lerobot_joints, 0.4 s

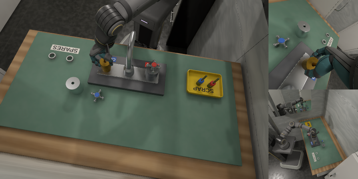R joints 112 -69 97 88 55 74 58, 512 120 77, -9 33 -94, 27 -90 -34, 39, tips 12 14 104, 21 65 106, 6 66 105. Torso joints 482. Base. Camera 752 372 616, -35 -16 -92, -53 85 5
{"j1.pos": 112.2, "j2.pos": -69.3, "j3.pos": 97.3, "j4.pos": 88.2, "j5.pos": 54.6, "j6.pos": 74.1, "j7.pos": 58.0, "grip.pos": 48, "thumb_x.pos": 12.0, "thumb_y.pos": 14.2, "thumb_z.pos": 104.3, "index_x.pos": 21.1, "index_y.pos": 65.0, "index_z.pos": 105.5, "middle_x.pos": 6.1, "middle_y.pos": 66.2, "middle_z.pos": 104.9, "t1.pos": 481.9, "forward.pos": 0.0, "left.pos": 0.0, "turn_left.pos": 0.0}

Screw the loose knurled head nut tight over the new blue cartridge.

{"j1.pos": 117.9, "j2.pos": -69.7, "j3.pos": 100.3, "j4.pos": 79.3, "j5.pos": 51.1, "j6.pos": 87.2, "j7.pos": 99.9, "grip.pos": 28, "thumb_x.pos": 17.0, "thumb_y.pos": 34.3, "thumb_z.pos": 100.2, "index_x.pos": 19.0, "index_y.pos": 53.5, "index_z.pos": 103.1, "middle_x.pos": 5.3, "middle_y.pos": 54.0, "middle_z.pos": 101.9, "t1.pos": 483.0, "forward.pos": -0.1, "left.pos": 0.0, "turn_left.pos": 0.0}
